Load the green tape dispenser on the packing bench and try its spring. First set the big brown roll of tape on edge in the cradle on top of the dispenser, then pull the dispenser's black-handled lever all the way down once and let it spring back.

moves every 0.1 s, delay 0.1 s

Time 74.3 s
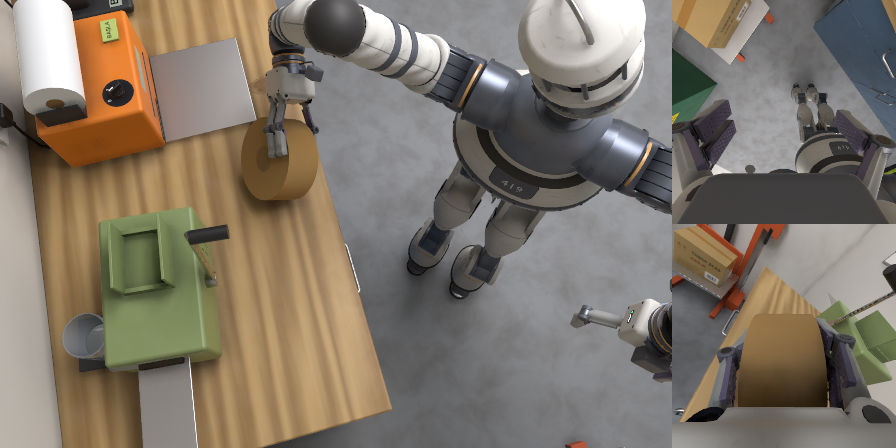C572 R479745364507533406424441474070e499676380 L600712267500600500414500551120e660676291

R472469493496505490500e507492506
R468461493492508494500e506494506
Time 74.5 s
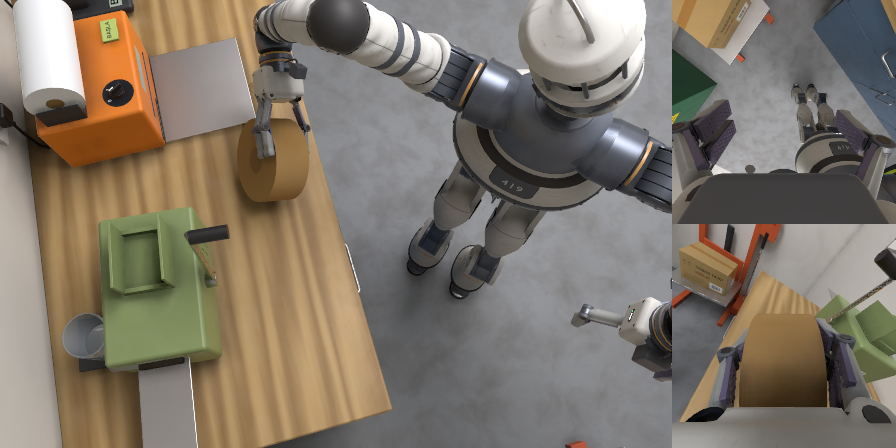C572 R474741363509533406417450475070e501675380 L601712268500600499414500551120e660676292

R465455493488510496500e507492509
R464451493487512497500e509491510
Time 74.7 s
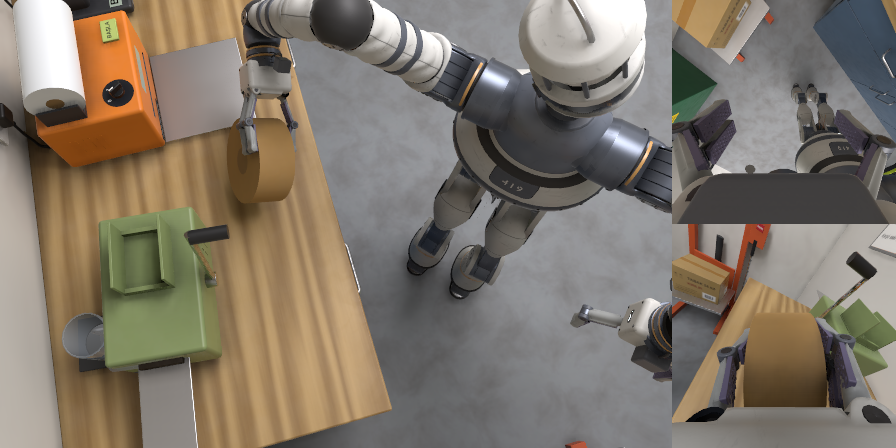C572 R468734361505528404414453482070e502674381 L600712267500600500414500551120e660676291

R464448493486512497500
R464450492486511497500
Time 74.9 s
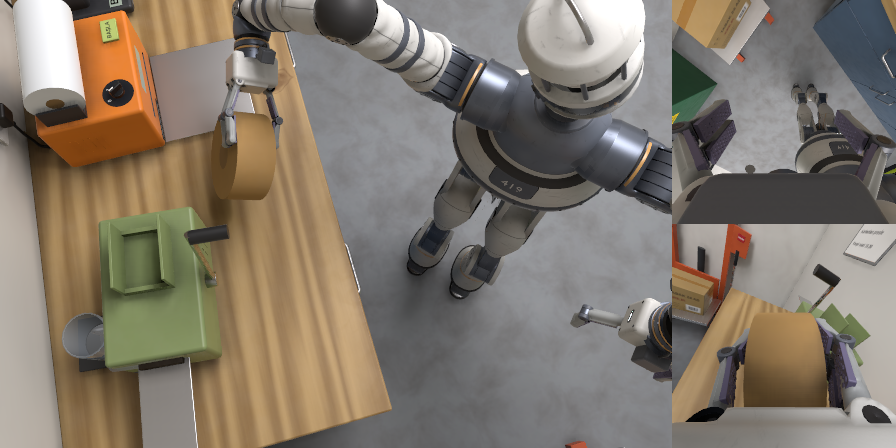C572 R460725360498520402411454492070e503672383 L600712268500600500414500551120e660676291

R464450491486510496500
R464451488486508495500e502497509
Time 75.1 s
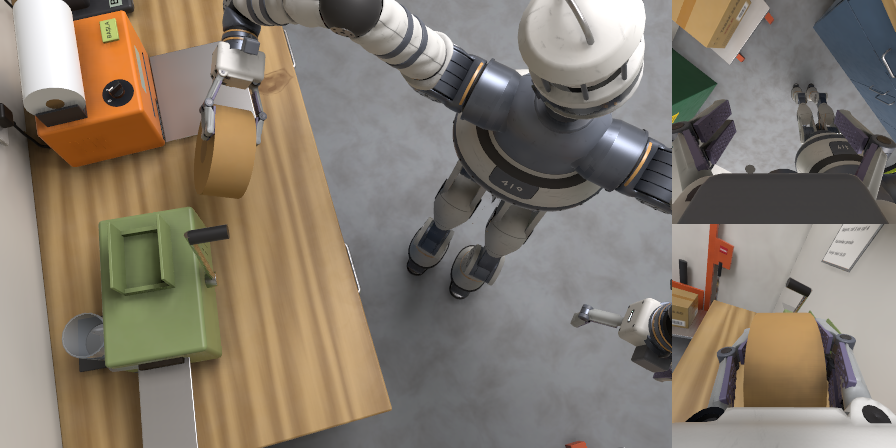C572 R453716358492512401410457502070e505671385 L601712268500600500414500551120e660676291

R465451485486505493500e497501503
R466452482486503492500e493504502
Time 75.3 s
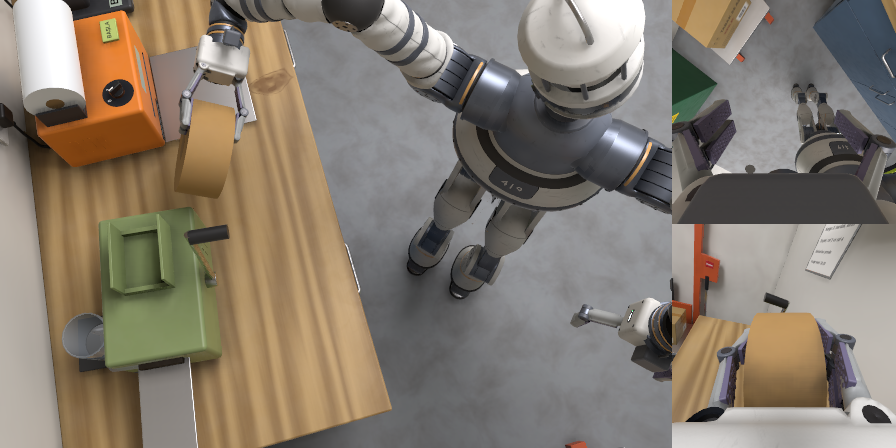C572 R446707356489504401408462509070e506670387 L601712268500600500414500551120e660676291

R466453480486502491500e492505505
R467457478486500491500e490508505
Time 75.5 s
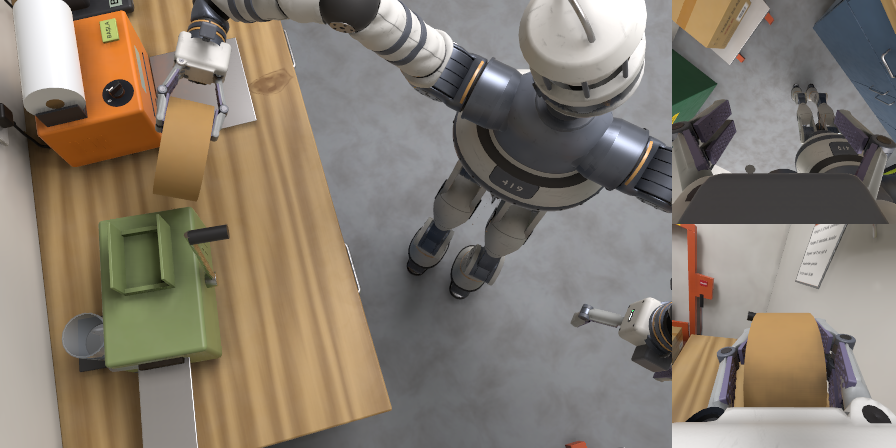C572 R440698352488497401406469512070e504671387 L600712268500600500414500551120e660675292

R468460476487499492500
R472470470488495494500
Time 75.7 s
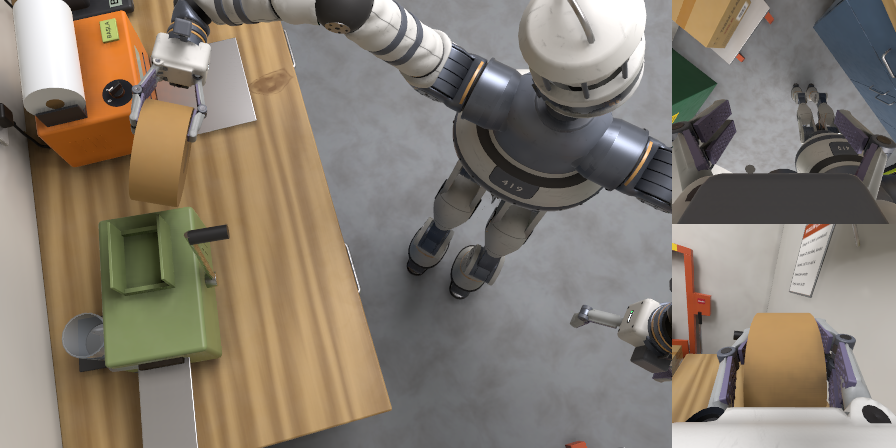C572 R433690348489490401403477513070e502673388 L600712267500600500414500551120e660676291

R477481464489491495500
R480491459490488496500
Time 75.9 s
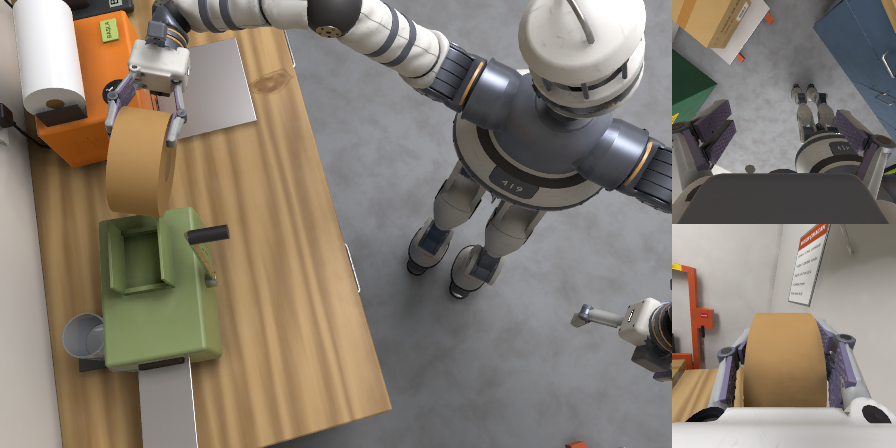C572 R428685342494484402402482509070e498676389 L601712268500600500414500551120e660676291

R482495459491488497500
R486496467493491498500
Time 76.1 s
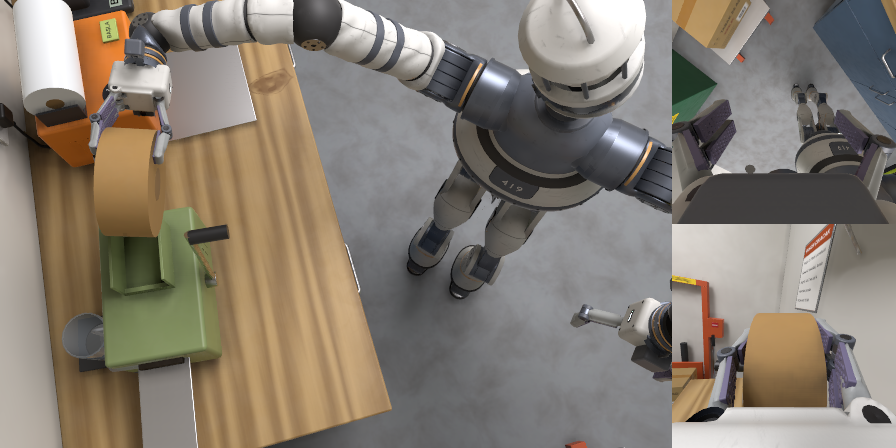C572 R424684333503479402401486500070e491683388 L600712267500600500414500551120e660676291

R490495479494494499500
R495495491
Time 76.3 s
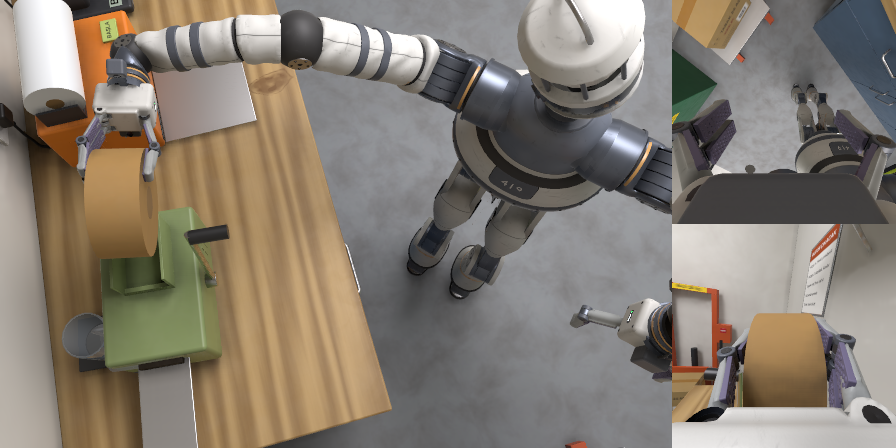C572 R422684327509476403401487494070e485693386 L600712267500600500414500551120e660676291

hold
hold
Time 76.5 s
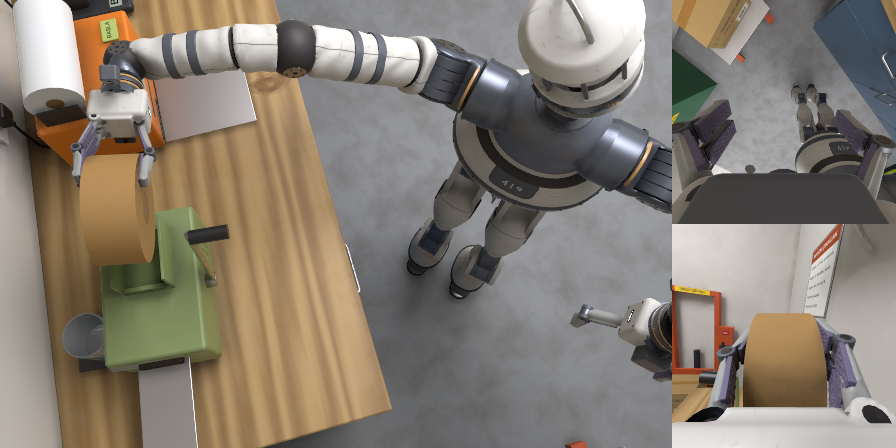C572 R421684325510475404401487493070e482698385 L600712268500600500414500551120e660676291

hold
hold
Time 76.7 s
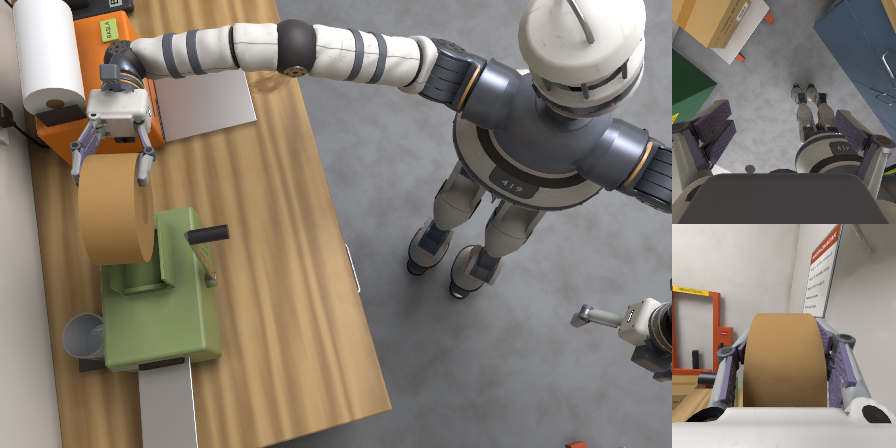C572 R421684325510474404401487493070e483697385 L601712267500600500414500551120e660676291

R501498500497500501500
R501498499
R500500496497499500500
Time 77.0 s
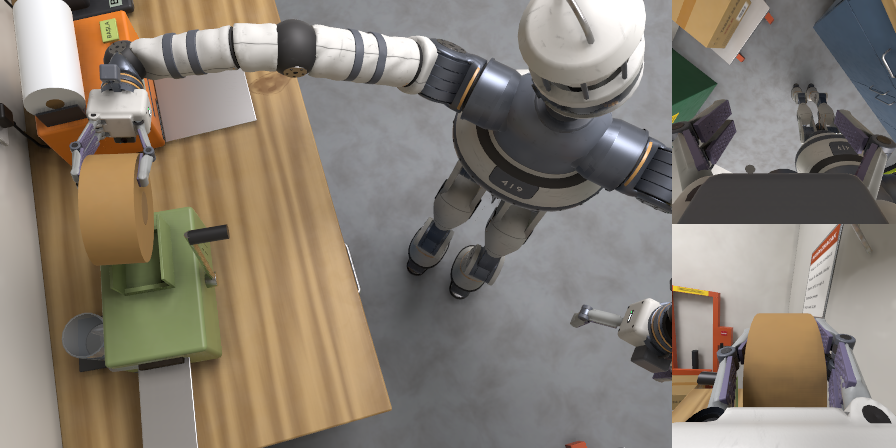C572 R421684325510474404401487494070e483697385 L600712267500600500414500551120e660676291

R499501492497499500500
R498505487496498501500
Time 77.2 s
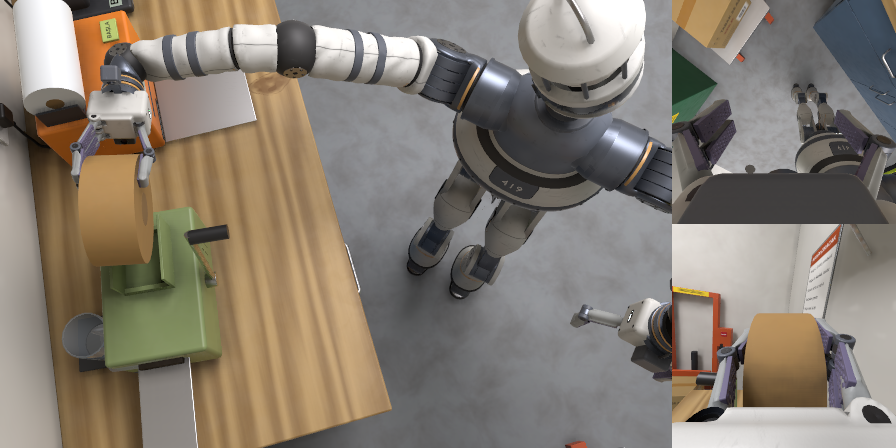C572 R421684325510473404401487493070e482698385 L601712268500600500414500551120e660676291

R498507484495498502500
R498510486495498501500
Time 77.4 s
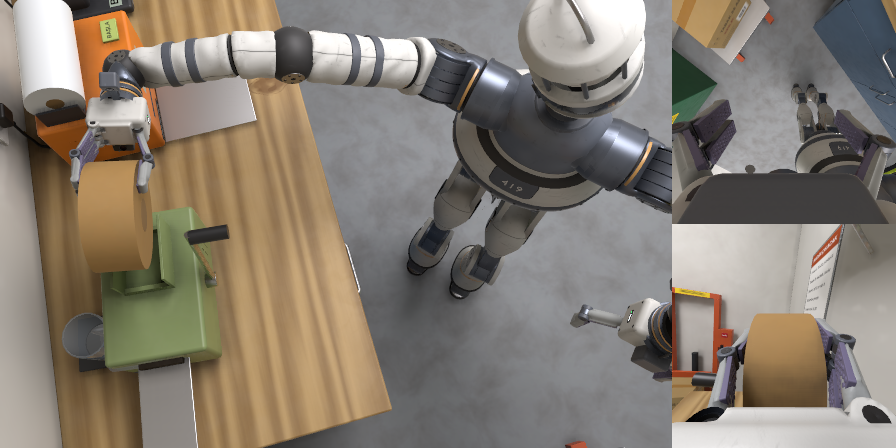C572 R420685322512471405401486492070e481702384 L600712267500600500414500551120e660676291

R499511491496499501500
R500511496497499500500
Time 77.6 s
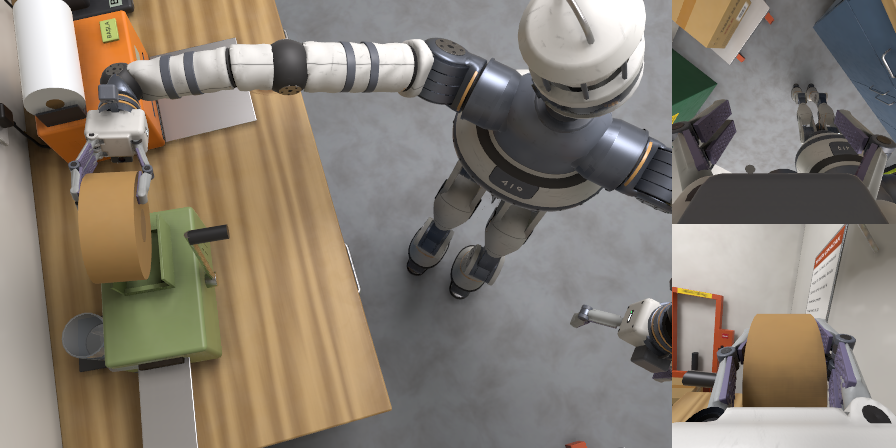C572 R420687319513469406402485491070e479708382 L600712267500600500414500551120e660676291

R501510499
R501510500499499499500
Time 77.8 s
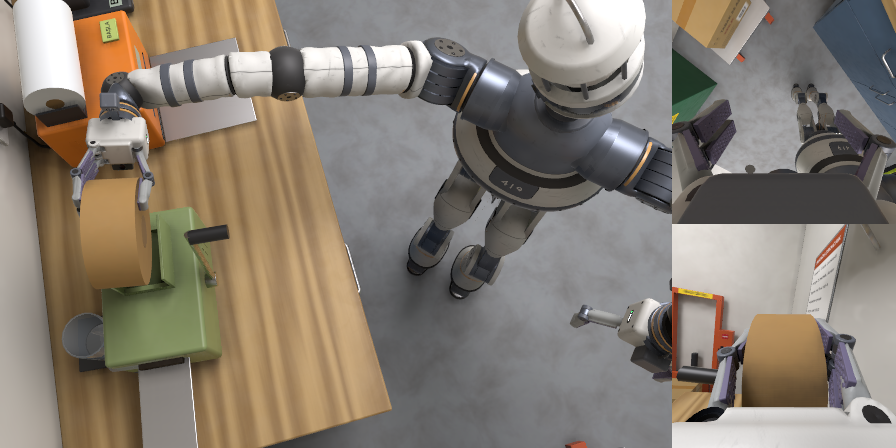C572 R419690318514468406402484491070e478711382 L600712267500600500414500551120e660676291

R500508500500499498500
R499507500500499498500
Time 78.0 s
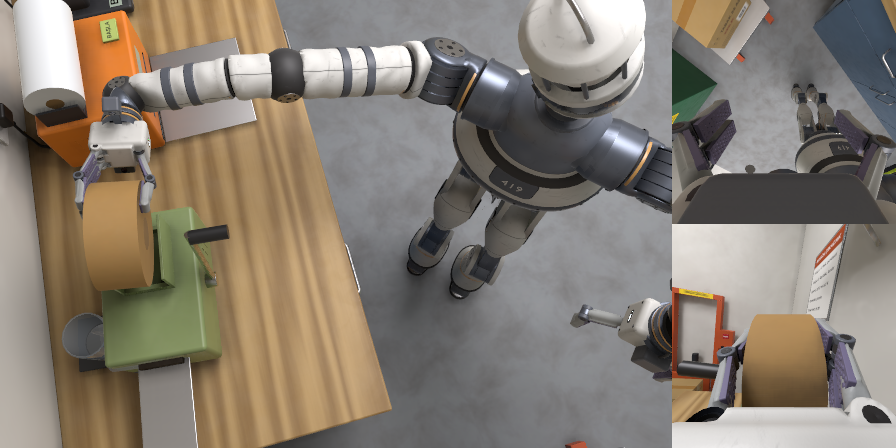C572 R419692318514468406402485490070e478711382 L600712267500600500414500551120e660676291

R498509499501500497500
R495513497502500494500
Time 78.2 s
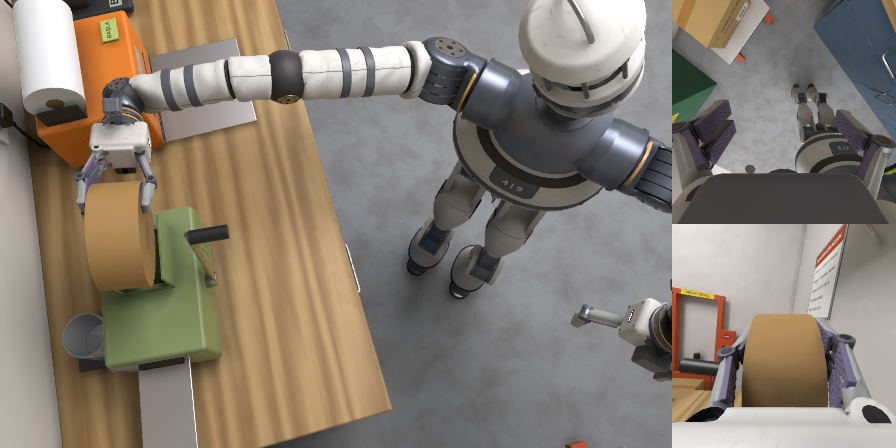C572 R419693319515467407402485490070e478713382 L601712268500600500414500551120e660676291

R492517496504501492500
R490522495506501491500
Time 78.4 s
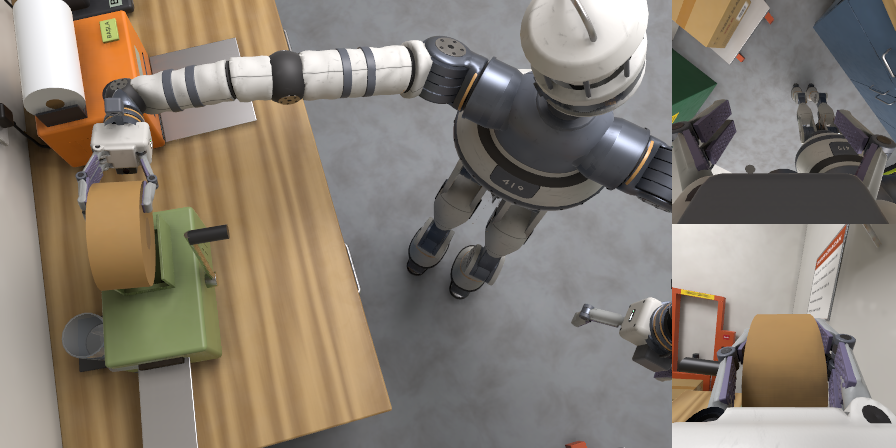C572 R420693319514466407402485490070e478714382 L601712268500600500414500551120e660676291

R488526494507501490500
R488528494509500491500
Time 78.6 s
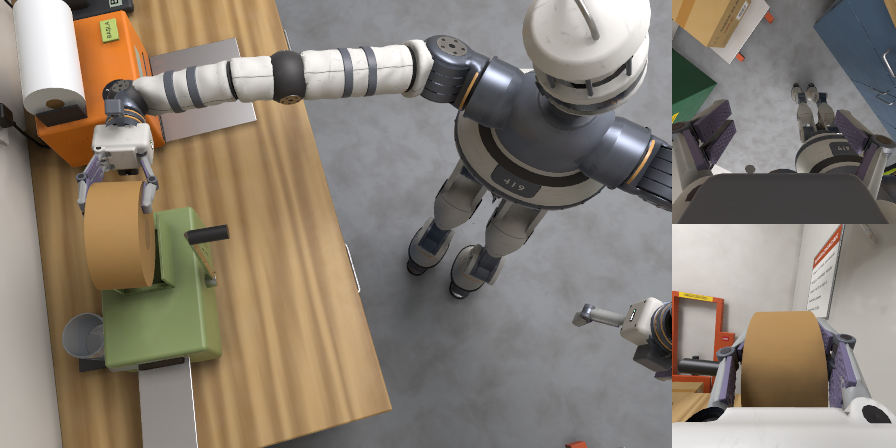C572 R419694319513466407401488491071e478714382 L601712268500600500414500551120e660676291

R490527496508500492500
R490527497509501493500
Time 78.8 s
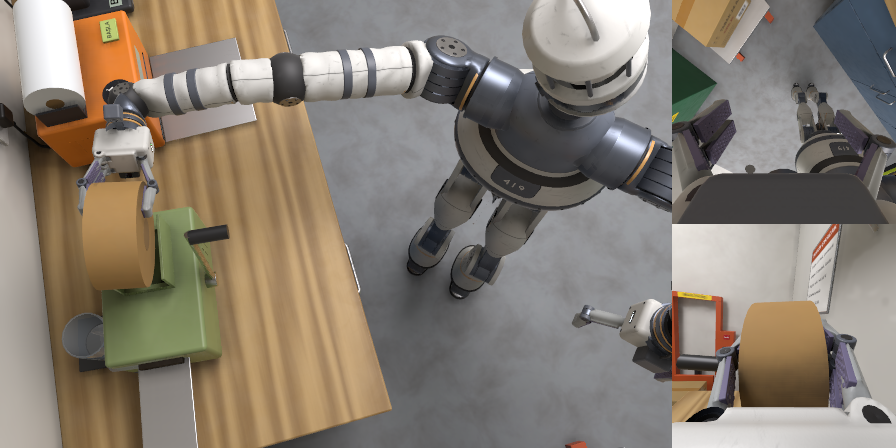C572 R418698318512469406401491490072e477716382 L601713268500600500414500551120e660676291

R491523497507502494500
R491521497506502494500
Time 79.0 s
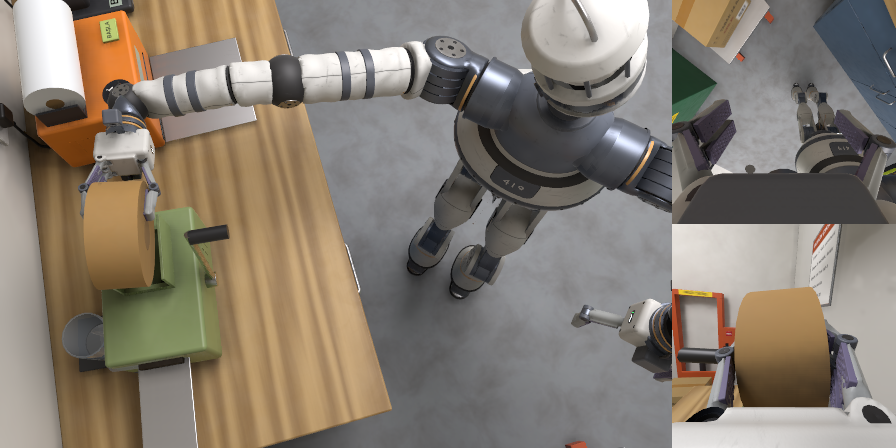C572 R418701317512472405401494489073e477717382 L601713268500600500414500551120e660676291

R491519498507502495500
R493519498
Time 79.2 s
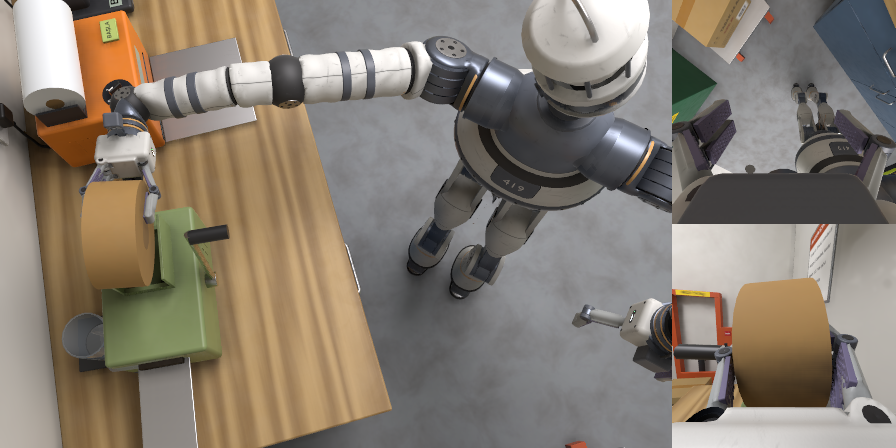C572 R417702317511472405401495490073e477716381 L601712268500600500414500551120e660676291

R494516499506500496500
hold
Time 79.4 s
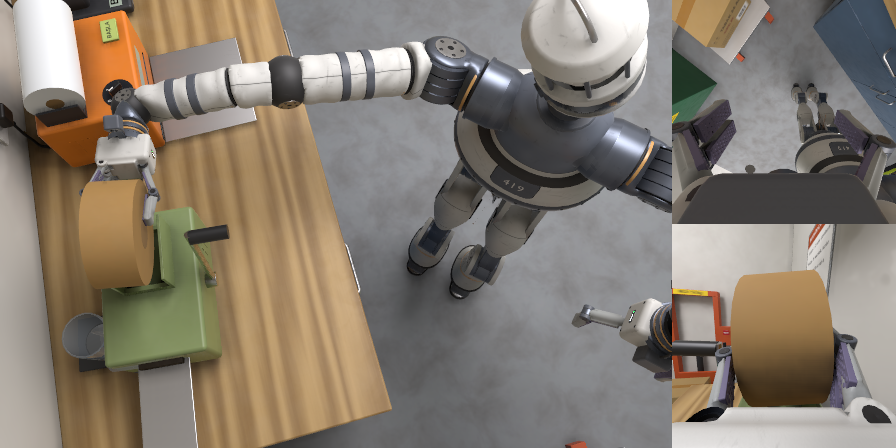C572 R417704317510473404401496491072e477716381 L601712268500600500414500551120e660676291

hold
R494512499
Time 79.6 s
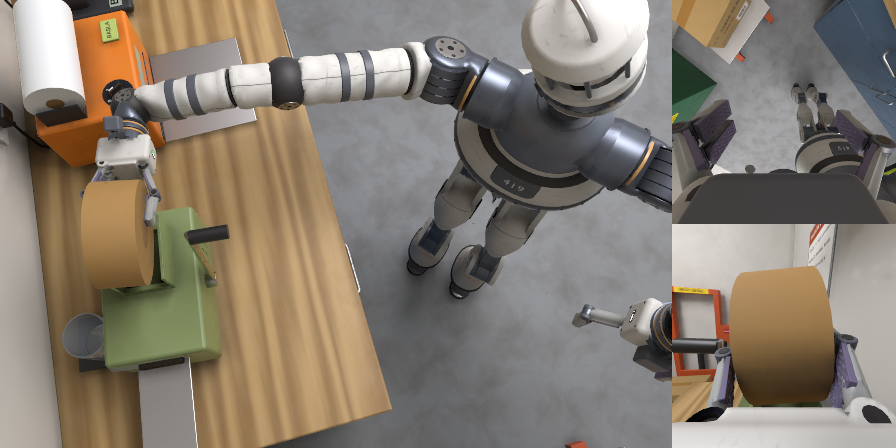C572 R417705317511474404401496490073e477718381 L601712268500600500414500551120e660676291

hold
hold
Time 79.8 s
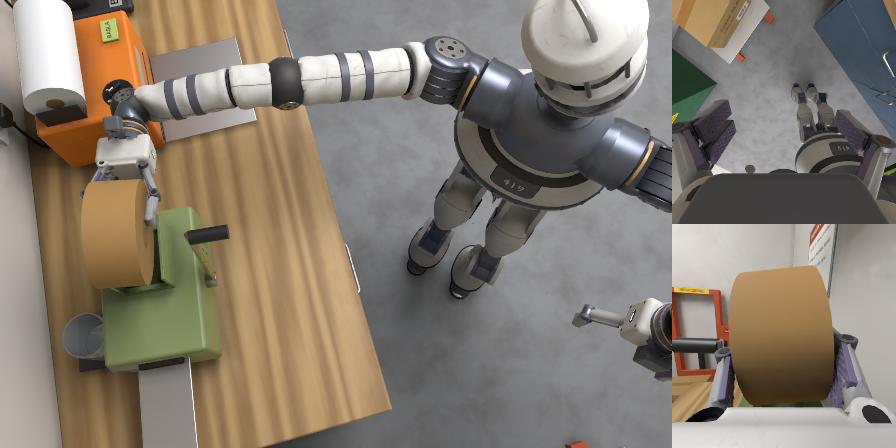C572 R417705317511474404401496490073e477718381 L601712268500600500414500551120e660676291

R495509499504501496500
R496505498503501496500
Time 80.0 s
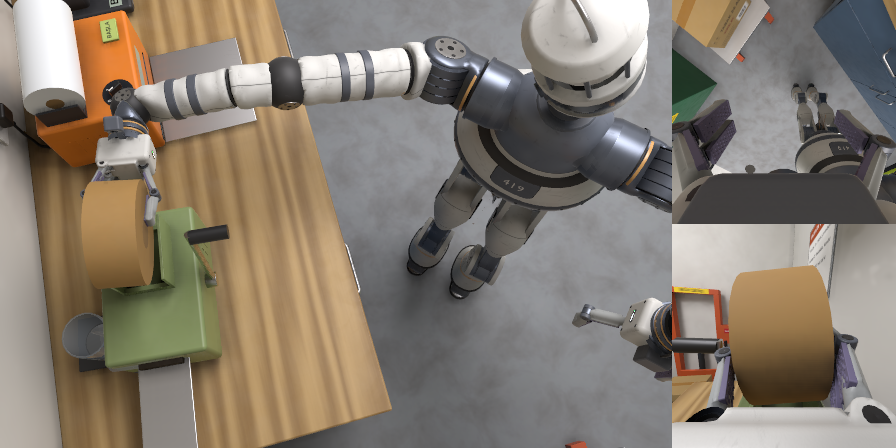C572 R417705317511474404401496490073e477718381 L601712268500600500414500551120e660676291

R497500498502501496500
R498496498500500497500
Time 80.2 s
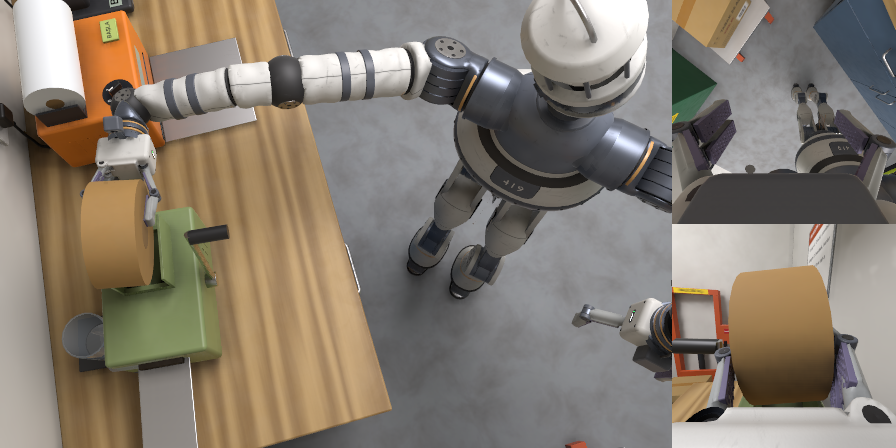C572 R417705317510474404401497490073e477716381 L601712268500600500414500551120e660676291

R499493498
R501492498498500500500
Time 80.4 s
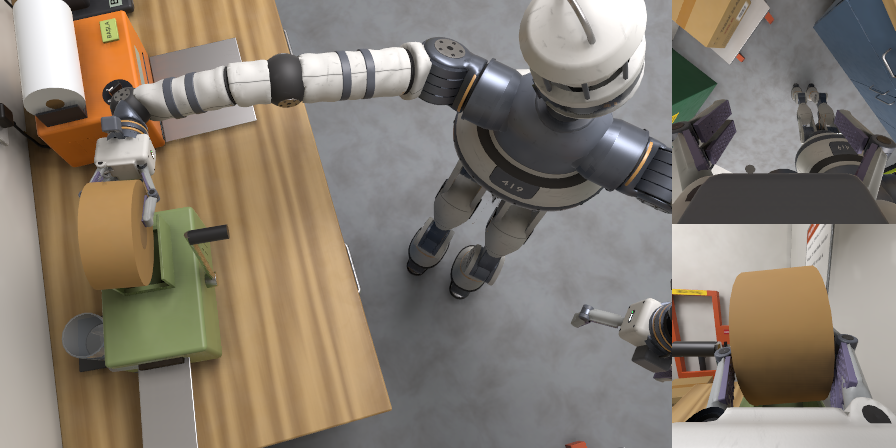C572 R416704316510475404400499490073e477714381 L601712267500600500414500551120e660676291

R502493499498500499490
R502496500498500499490
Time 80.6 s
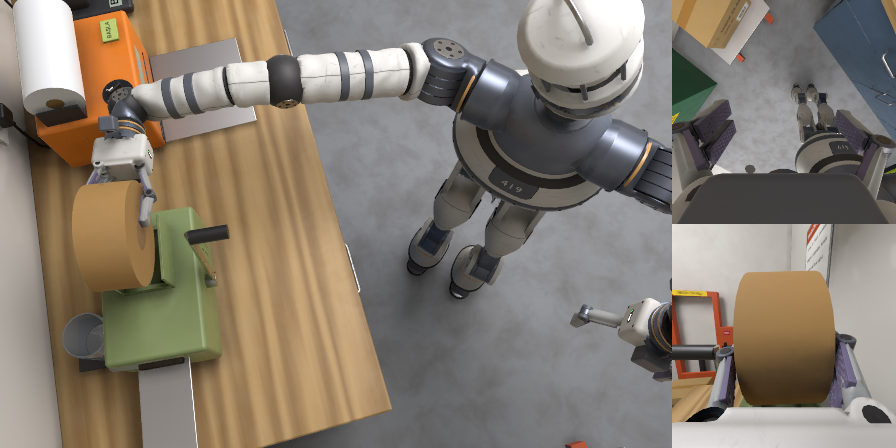C572 R416703316510474404400498490070e477714381 L600712268500600500414500551120e660676291

R501498499499500499490
R500500499499500499490
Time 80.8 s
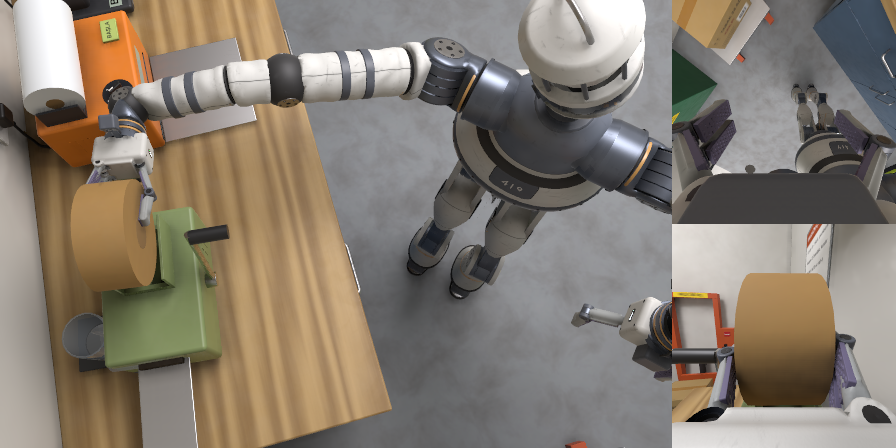C572 R416702316510473404400499490070e478714381 L601711268500600499414500551120e660676292

hold
R501500500498500500500
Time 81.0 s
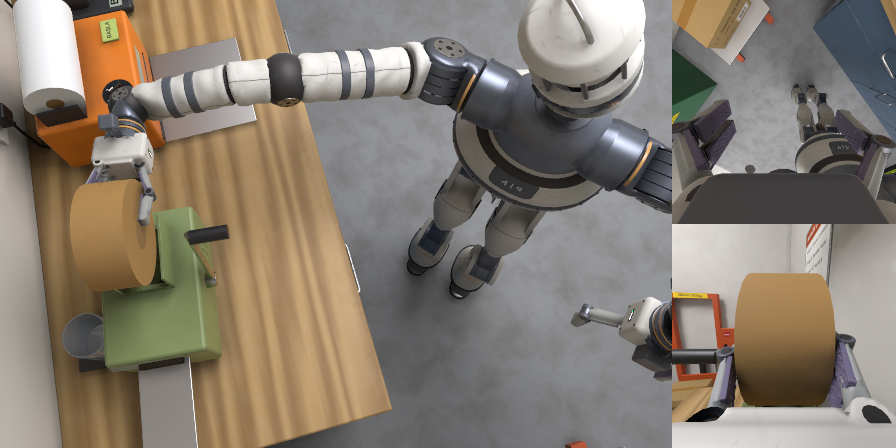C572 R416702316510473404400499490070e478714381 L601711268500600499414500551120e660676292

hold
hold
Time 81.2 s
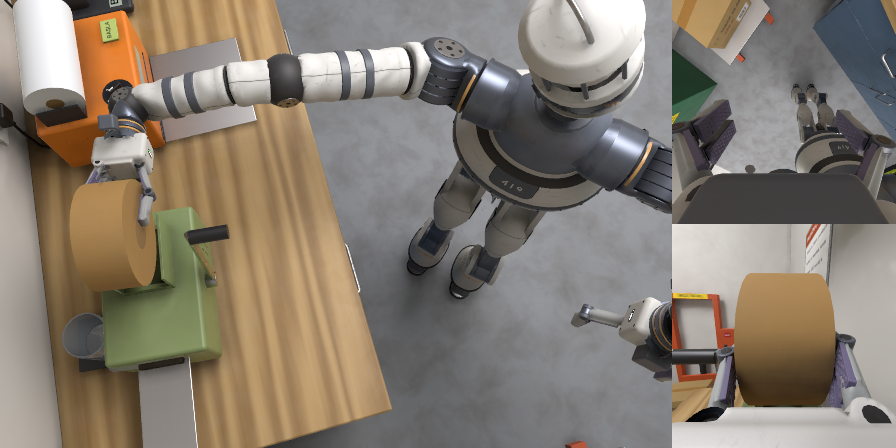C572 R416702316510473404400499490070e478714381 L601712268500600499414500551120e660676292

hold
hold
R501500499
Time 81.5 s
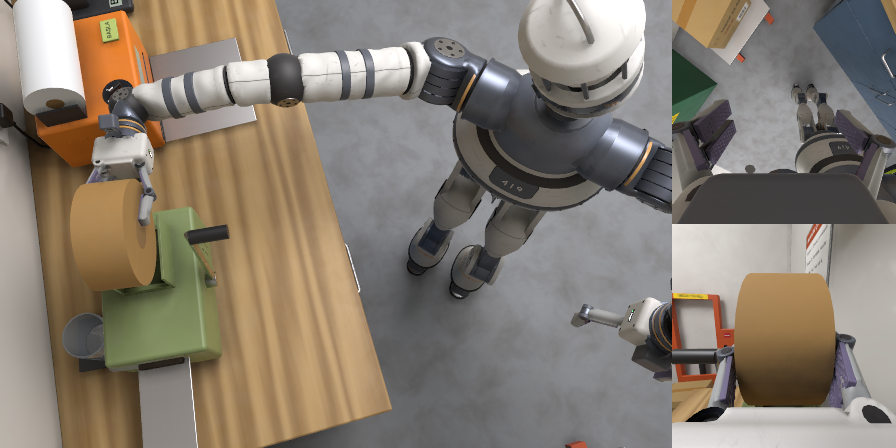C572 R416702316510473404400499490070e478714381 L601712268500600500414500551120e660676292

R501501498
hold
hold
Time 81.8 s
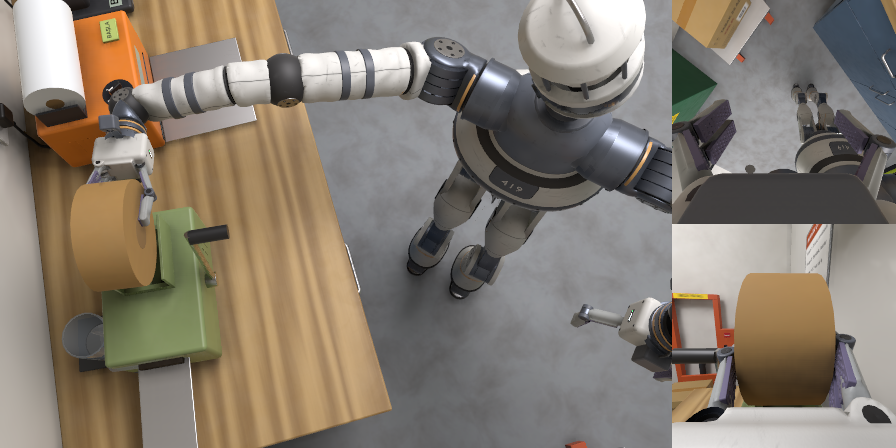C572 R416702316510473404400499490070e478714381 L601712268500600500414500551120e660676292

hold
hold
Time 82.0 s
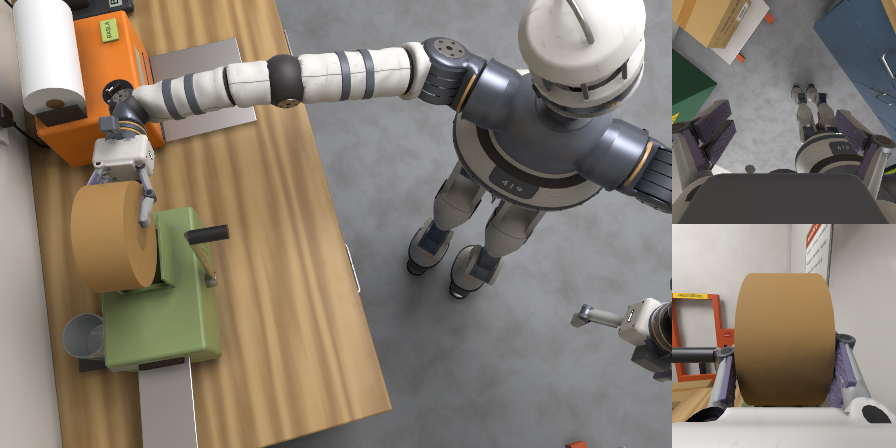C572 R416702316510473404400499490070e478714381 L600712268500600500414500551120e660676292

R501501500501500500500
R501504500503499500500
R501505500504499500500
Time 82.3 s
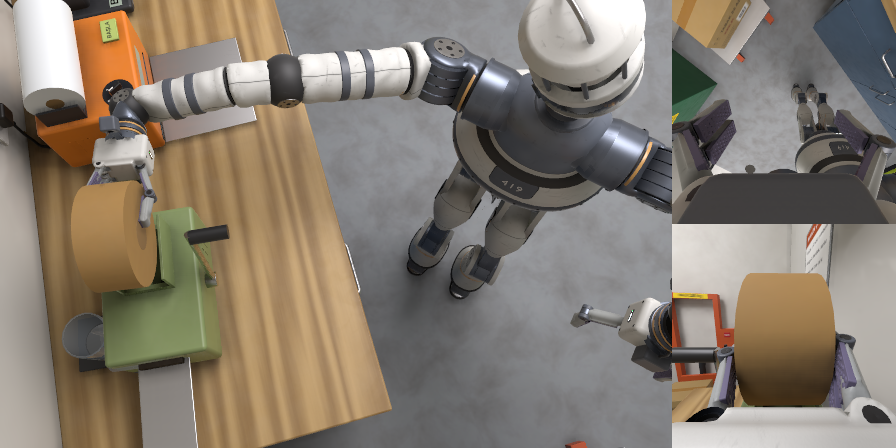C572 R416703316510473404400499490070e478714381 L600712268500600500414500551120e660676291

R501505500503500500500
R501505500502500500500
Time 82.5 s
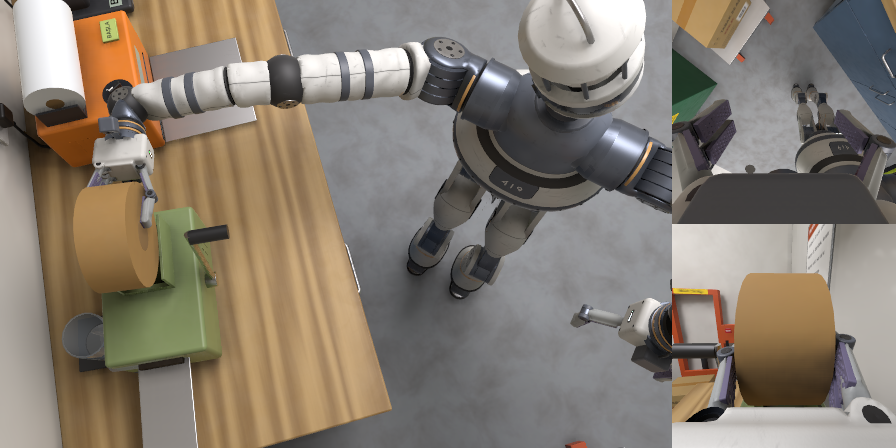C572 R416704316511477403401499489070e477715381 L600712268500600500414500551120e660676291

R501505499502500500500
R501505500502500500500
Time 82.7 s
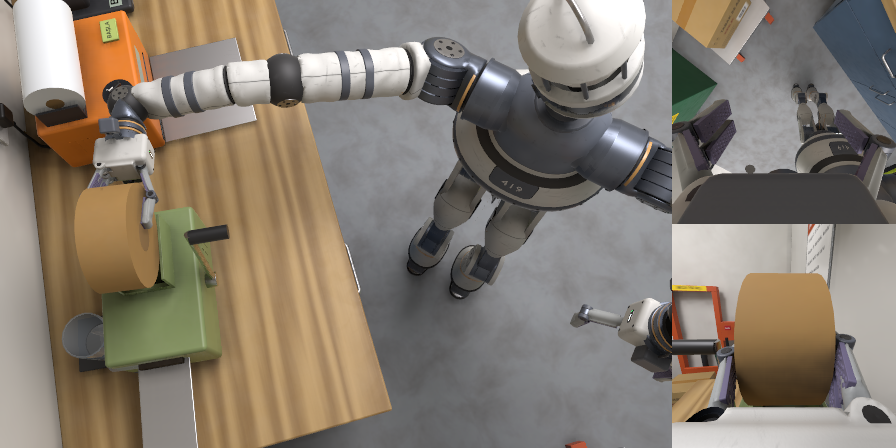C572 R416705316510479403401499490070e477714381 L600712268500600500414500551120e660676291

R501505500502500499500
R501504500501500500500
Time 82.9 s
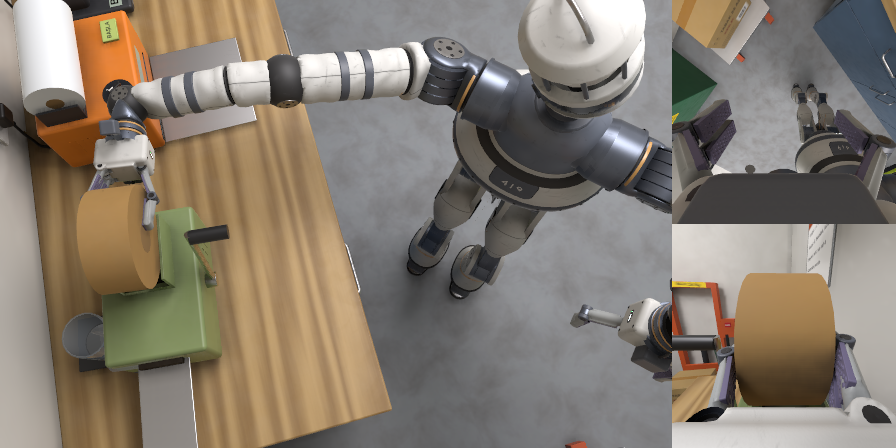C572 R416707316510482402401500490070e477715381 L600712267500600500414500551120e660676291

R501506500502500500500
R501505500502500500500
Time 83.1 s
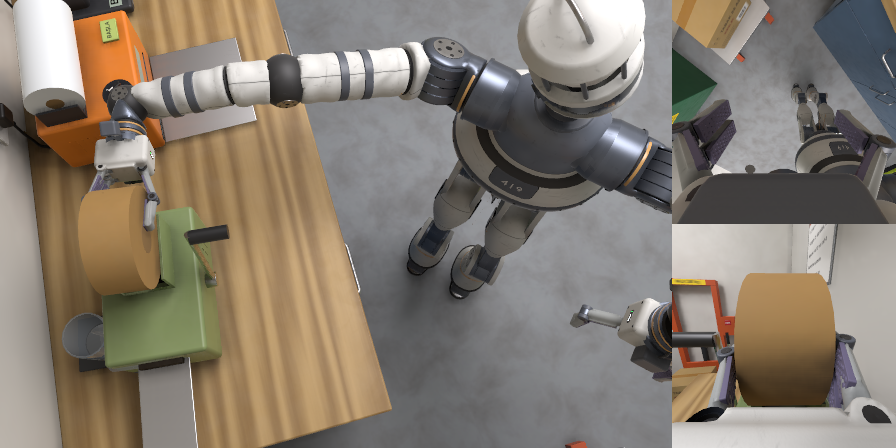C572 R416708316511483402401499489070e477715381 L600712267500600500414500551120e660676291

R501505500502500500500
R501505499502500500500
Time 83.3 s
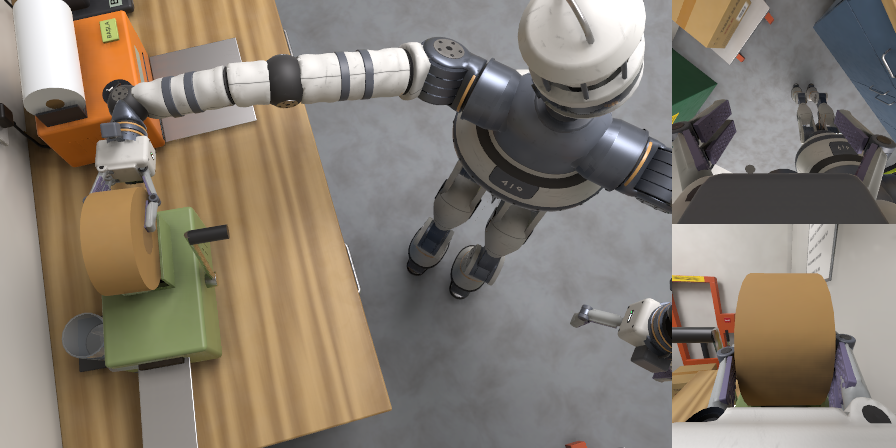C572 R416709316511485402401499489070e477715381 L600712267500600500414500551120e660676291

R501504500502500500500
R501504500502500500500
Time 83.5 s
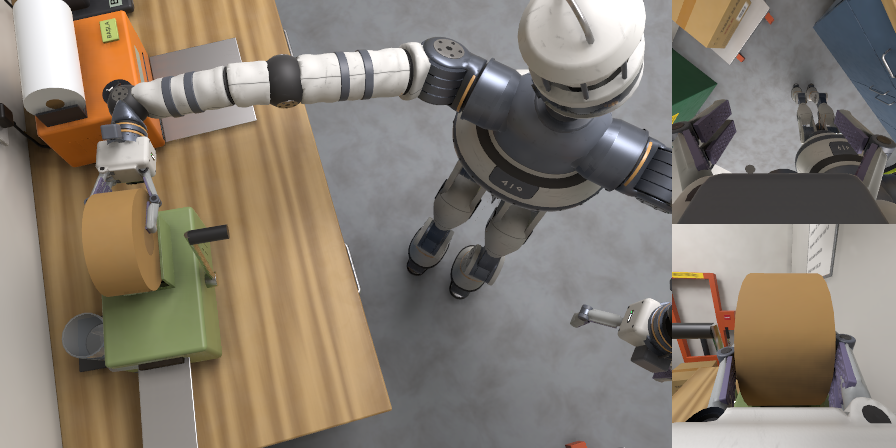C572 R416711316511488401401499489070e477715381 L600712267500600500414500551120e660676291

R501504500502500500500
R501505500502500500500
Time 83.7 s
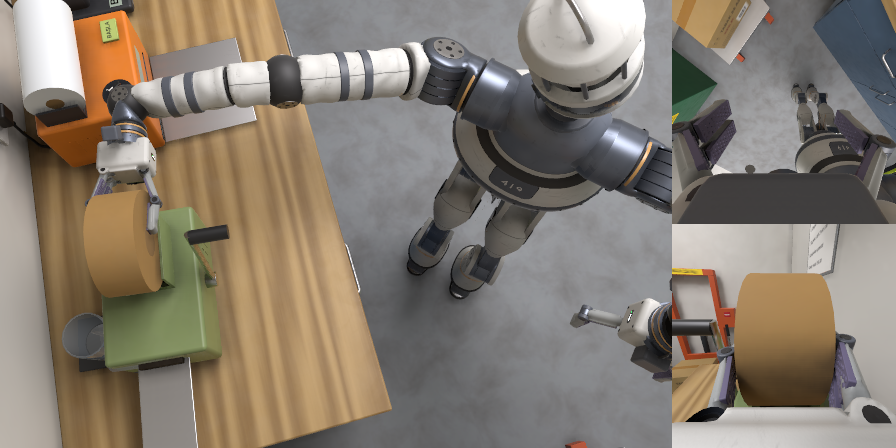C572 R416712316511490401401499489070e477715381 L600712267500600500414500551120e660676291

R501504499502500500500
R501504500501500500500
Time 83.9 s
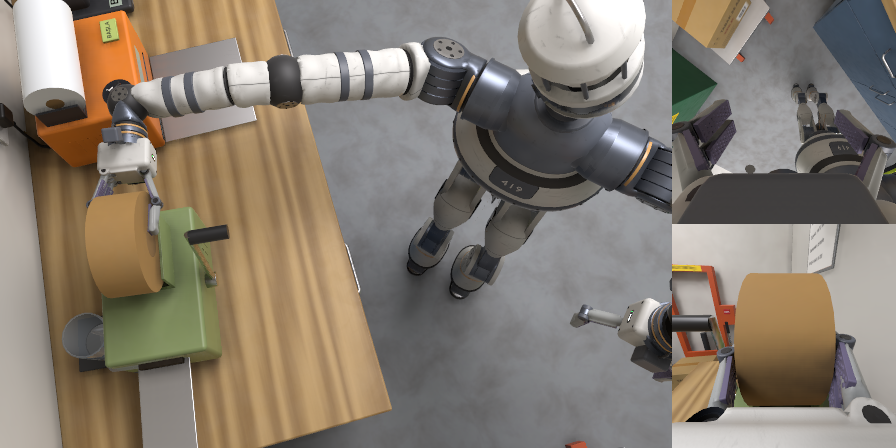C572 R416713316511492401401499489070e477716381 L600712267500600500414500551120e660676291

R501504500501500500500
R501504500501500500500
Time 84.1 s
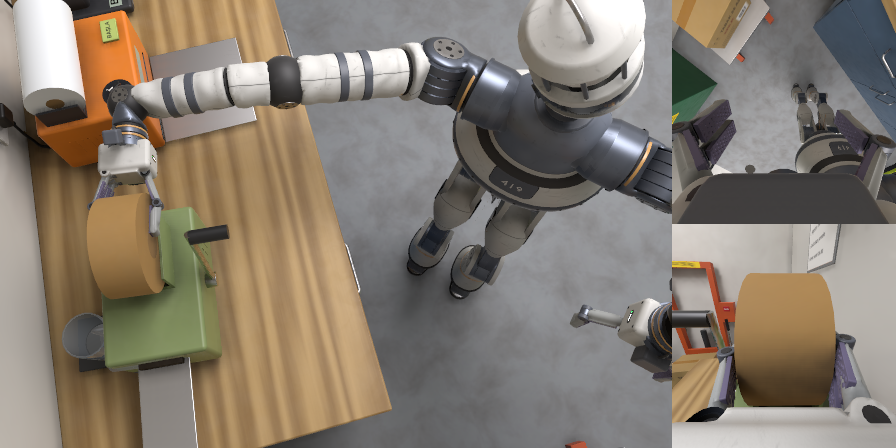C572 R416715315511494401401500489070e477716381 L600712267500600500414500551120e660676291

R501505500502500500500
R501504500502500500500
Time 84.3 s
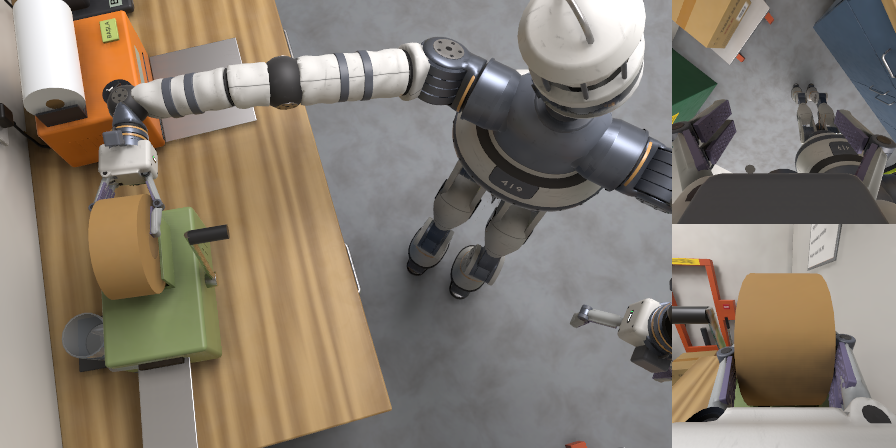C572 R416716315511496401401500489070e477716381 L600712267500600500414500551120e660676291

R501504500502500500500
R501505500
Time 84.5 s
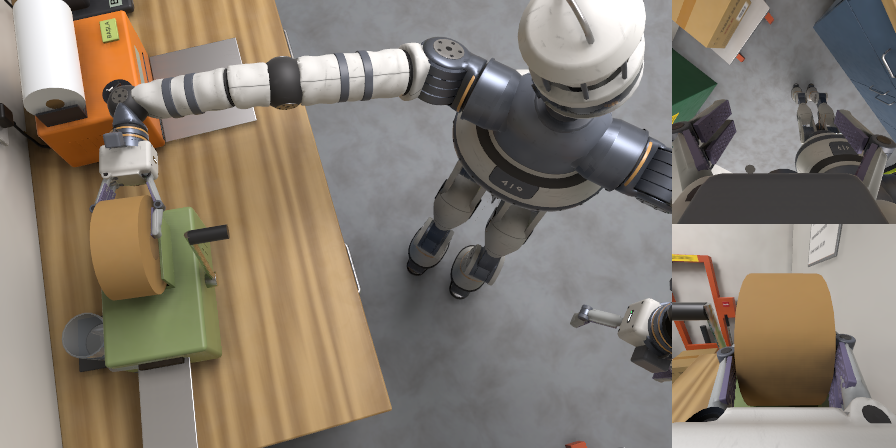C572 R416717315511498401401500489070e477716381 L600712267500600500414500551120e660676291

hold
R501498500499500500500
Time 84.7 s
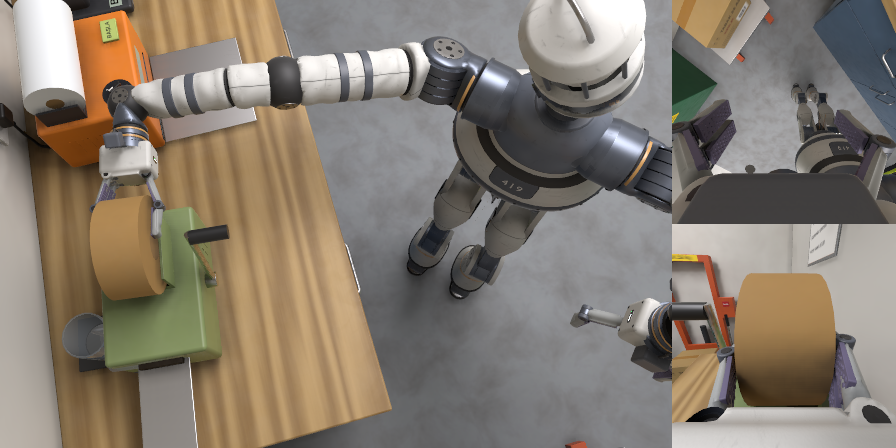C572 R416717315511497401401500489070e477716381 L600712268500600500414500551120e660676291

hold
hold
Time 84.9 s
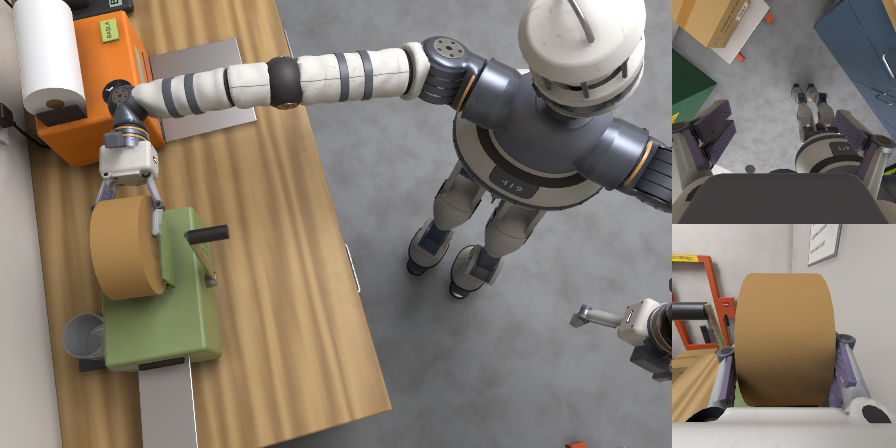C572 R416717315511497401401500489070e477716381 L600712267500600500414500551120e660676291

hold
hold
